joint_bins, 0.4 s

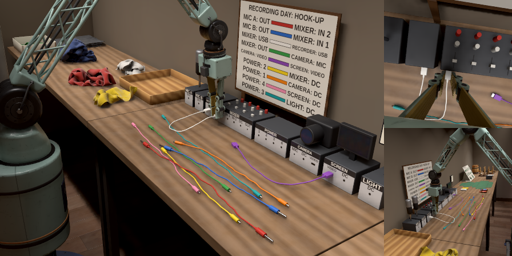R joints -6 33 108 0 35 -7, 776 78 58, 8 1 -100, 21 -98 1, 19. Torso joints 21. Base. Camera 106 -1404 686, 33 86 -40, 94 -35 1

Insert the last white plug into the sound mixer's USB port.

128 128 127 128 128 128 13 128 128 128 128
